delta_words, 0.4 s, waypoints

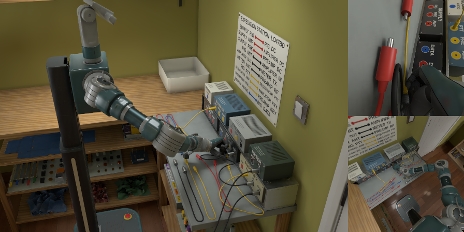R 245 1026 1345, 77 62 -19, 26 -3 97, 2, tips 15 32 107, 19 55 108, 6 44 71, -10 40 63, -21 39 57. Base. Camera 1031, -1 51 86, 100 1 0

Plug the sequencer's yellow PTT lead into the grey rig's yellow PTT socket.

R left 21 up 3 away 6 tipaway 0 close 2t505524484i505479484m500500496r500500496l500500497 B500500500
